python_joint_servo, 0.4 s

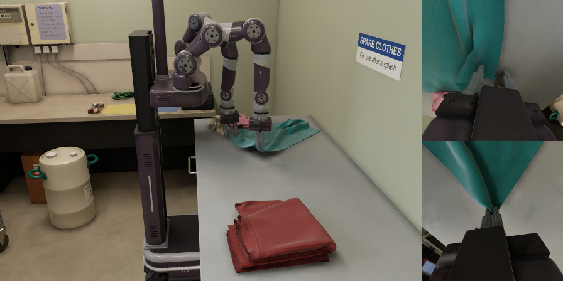R joints 10 44 28 107 0 1 -90, 366 -245 873, -1 0 -100, 98 -18 -1, 4. L joints -40 34 64 88 22 -10 -67, 269 32 814, 8 1 -100, -99 -7 -8, 40. Torso joints 813. Base. Camera 59 -1765 1534, 6 92 -38, 100 -7 -2
right.servo_j([0.180, 0.762, 0.492, 1.868, 0.001, 0.025, -1.575])
right.gripper.move(0.004)
left.servo_j([-0.700, 0.598, 1.116, 1.534, 0.381, -0.173, -1.176])
left.gripper.move(0.040)
torso.move(0.813)
base.move(0.000, 0.000, 0.000)

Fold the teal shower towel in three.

right.servo_j([0.180, 0.763, 0.491, 1.866, 0.003, 0.027, -1.574])
right.gripper.move(0.000)
left.servo_j([-0.691, 0.599, 1.134, 1.509, 0.353, -0.165, -1.158])
left.gripper.move(0.032)
